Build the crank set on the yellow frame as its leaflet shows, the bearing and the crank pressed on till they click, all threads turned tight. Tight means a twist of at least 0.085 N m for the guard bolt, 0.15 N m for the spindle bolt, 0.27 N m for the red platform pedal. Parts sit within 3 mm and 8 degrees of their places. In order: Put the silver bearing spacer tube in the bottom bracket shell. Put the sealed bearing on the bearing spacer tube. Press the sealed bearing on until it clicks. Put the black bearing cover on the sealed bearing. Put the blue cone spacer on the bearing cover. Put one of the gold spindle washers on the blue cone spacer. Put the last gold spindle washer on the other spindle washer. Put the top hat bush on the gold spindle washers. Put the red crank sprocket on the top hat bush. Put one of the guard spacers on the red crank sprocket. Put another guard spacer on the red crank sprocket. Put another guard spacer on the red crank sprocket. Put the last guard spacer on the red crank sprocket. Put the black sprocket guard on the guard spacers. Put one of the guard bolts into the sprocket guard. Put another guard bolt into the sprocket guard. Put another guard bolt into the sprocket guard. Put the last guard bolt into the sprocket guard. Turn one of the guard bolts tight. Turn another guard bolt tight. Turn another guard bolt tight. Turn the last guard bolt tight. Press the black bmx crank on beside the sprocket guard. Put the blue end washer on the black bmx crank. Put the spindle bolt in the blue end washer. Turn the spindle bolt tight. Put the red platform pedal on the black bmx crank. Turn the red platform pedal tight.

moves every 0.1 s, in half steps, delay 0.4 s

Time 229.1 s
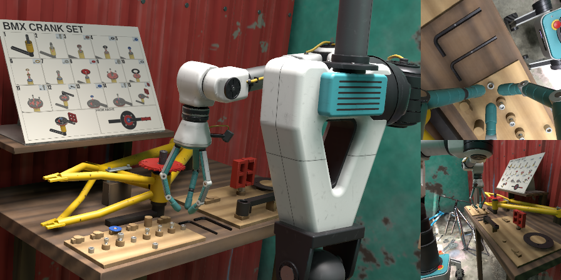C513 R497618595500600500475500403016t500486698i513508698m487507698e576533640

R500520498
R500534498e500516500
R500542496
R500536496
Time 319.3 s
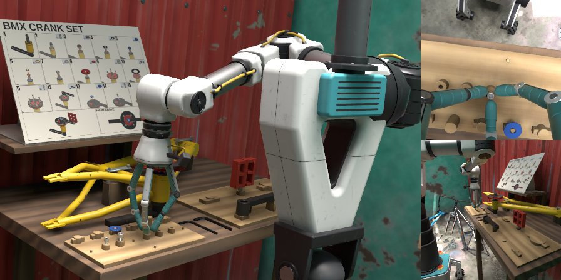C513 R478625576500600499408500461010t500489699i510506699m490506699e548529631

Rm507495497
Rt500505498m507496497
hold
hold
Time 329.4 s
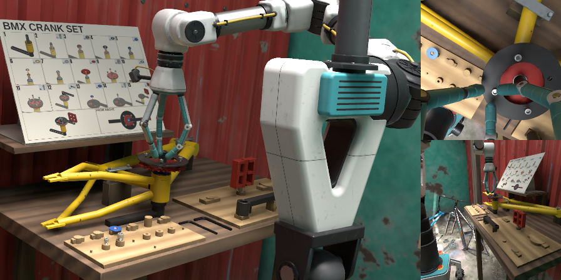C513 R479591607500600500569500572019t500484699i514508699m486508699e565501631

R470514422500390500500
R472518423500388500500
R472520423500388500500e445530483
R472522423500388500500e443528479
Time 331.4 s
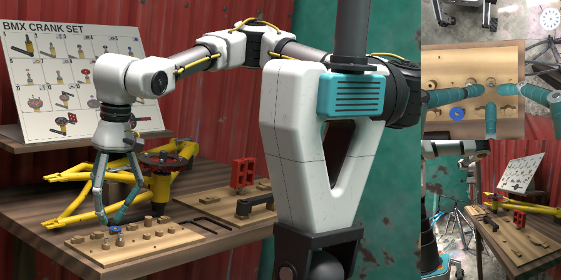C513 R459615556501600500402501478019t500484699i514508699m486508699e526524616

R500520498
R500534498
R500542496
R502538496500500502500
R500526498
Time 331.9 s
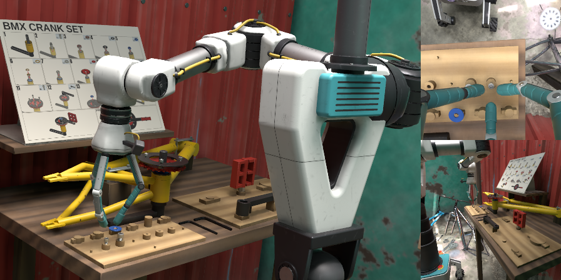C513 R459617556500600500402501478019t500484699i514508699m486508699e526525616

R502516498
R500510498
hold
hold
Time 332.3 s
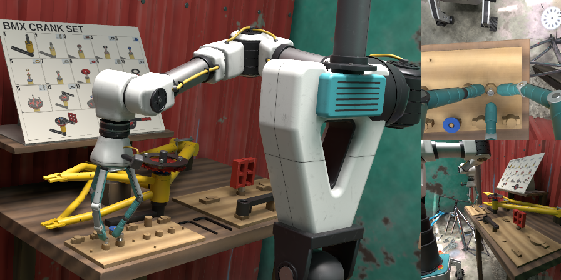C513 R459624556500600500402500478019t500484699i514508699m486508699e526529616

hold
Rt500502500i498499500m502499500
Rt500505500i496498500m504497500
Ri496497500m504497500
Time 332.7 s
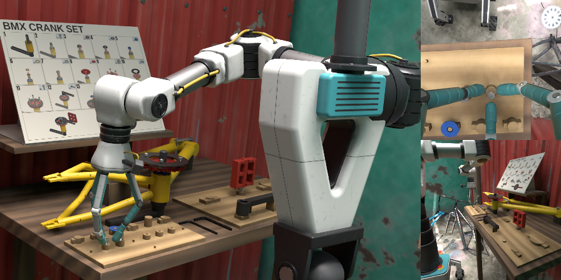C513 R459625556500600500402500478019t500484699i514508699m486508699e526530616

Rt500505500i496497500m504497500
Rt500505500i496497500m504498500
Rt500505500i495498500m505498500
Rt500502499i496498498m504498498
Rt500504498i492496496m508495496
hold
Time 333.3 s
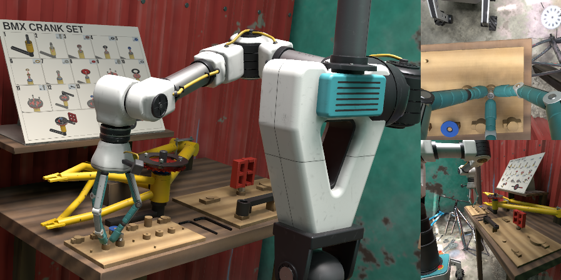C513 R459625556500600500402500478008t500490699i509505700m491505700e526530616

Ri493497497m506496497
hold
Ri494497498
hold
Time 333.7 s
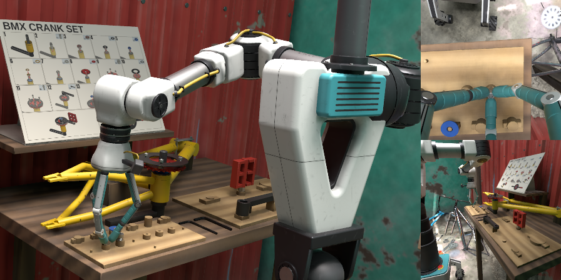C513 R459625556500600500402500478005t500491699i508504699m492505699e526530616

hold
R500496496
R500492496
R500488498
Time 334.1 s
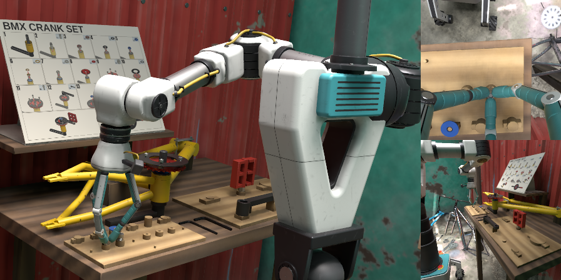C513 R459625556500600500402500478005t500491699i508504699m492504699e526530616

R500482498
R500470500
R502456500
R505440510e514462507
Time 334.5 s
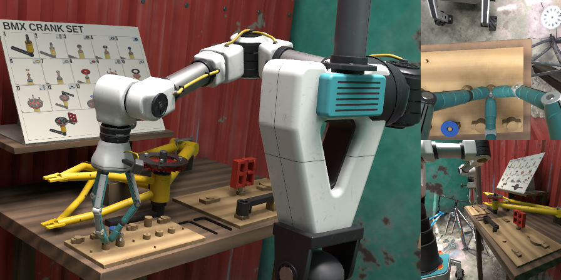C513 R459625556500600500402500478005t500491699i508504699m492504699e526530616

R507428520500496500500
R510424536500476498500
R512428545500450498500
R515436555500422498500
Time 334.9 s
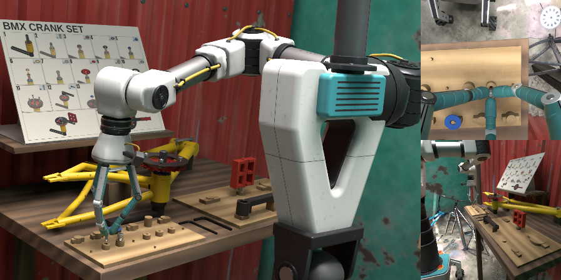C513 R459620557499600500402499478005t500491699i508504699m492504699e526527617

R517442561500402500500
R520448565500392500500e552490533
R520452569502388500500e552492531
R520456573502388498500e552492529
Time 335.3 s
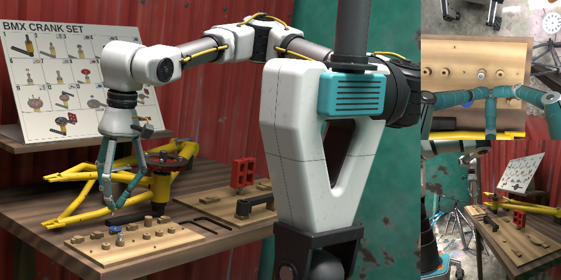C513 R461606564500600500409500460005t500491699i508504699m492504699e534519621

R520460573502388498500e550498527
R522464575502390498500e550506527
R522468575500388500500e552510527
R522470577500388500500e551508525
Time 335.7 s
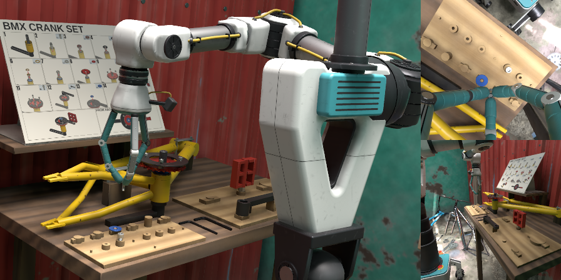C513 R465597575499600500446499416005t500491699i508504699m492504699e541518626

R522472577500388500500
R522474579502390500500
R522478579502388500500
R522480579502388500500e541512516
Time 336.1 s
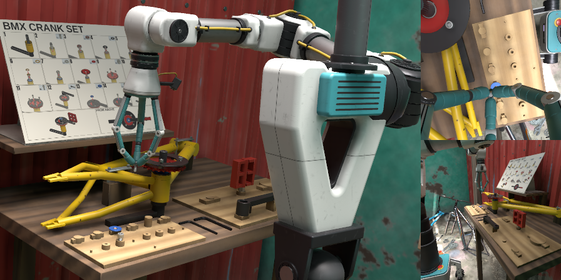C513 R469591589500600500512500401005t500491699i508504699m492504699e550518631

R522484581502390500500t500505498m505497498e545510516
R522488581502402500500e543510514
R522494581502420500500
R522504579502450500500
